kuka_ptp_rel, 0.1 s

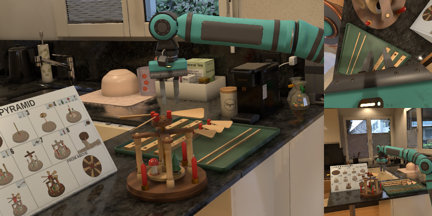R joints -14 8 73 0 98 76, 708 167 1122, 0 0 -100, 88 48 0, 26. Camera 111 1480 1469, 42 -87 -25, -91 -41 -8

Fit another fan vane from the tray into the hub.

PTP_REL {A1 1.98, A2 -0.41, A3 1.85, A4 -0.08, A5 -1.46, A6 -7.08}
